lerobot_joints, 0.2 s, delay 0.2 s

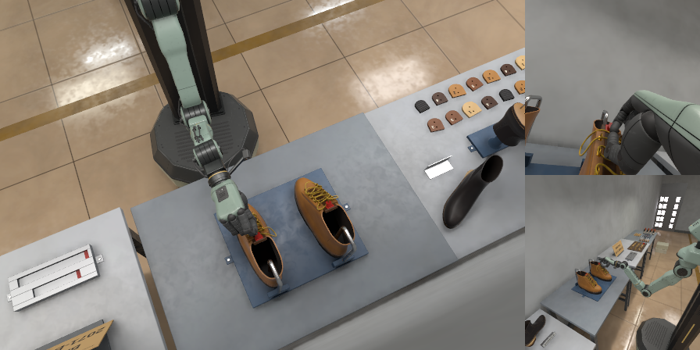R joints -5 26 108 7 -50 18, 805 128 181, 68 38 -63, 72 -18 67, 0, tips 22 47 129, 25 65 131, 8 54 76, -14 52 67. Torso joints 460. Camera 1082 100 1236, -38 8 -92, 23 97 -2
{"j1.pos": -5.5, "j2.pos": 26.0, "j3.pos": 107.9, "j4.pos": 7.4, "j5.pos": -49.7, "j6.pos": 18.0, "grip.pos": 0, "thumb_x.pos": 22.1, "thumb_y.pos": 47.2, "thumb_z.pos": 128.6, "index_x.pos": 24.9, "index_y.pos": 64.7, "index_z.pos": 130.6, "middle_x.pos": 8.0, "middle_y.pos": 54.3, "middle_z.pos": 75.8, "ring_x.pos": -13.5, "ring_y.pos": 51.6, "ring_z.pos": 66.9, "t1.pos": 460.0}

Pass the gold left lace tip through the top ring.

{"j1.pos": -6.6, "j2.pos": 26.6, "j3.pos": 108.1, "j4.pos": 0.8, "j5.pos": -51.8, "j6.pos": 19.5, "grip.pos": 0, "thumb_x.pos": 23.1, "thumb_y.pos": 53.4, "thumb_z.pos": 124.9, "index_x.pos": 25.9, "index_y.pos": 59.0, "index_z.pos": 127.1, "middle_x.pos": 8.0, "middle_y.pos": 54.4, "middle_z.pos": 75.9, "ring_x.pos": -13.5, "ring_y.pos": 51.6, "ring_z.pos": 66.8, "t1.pos": 460.0}
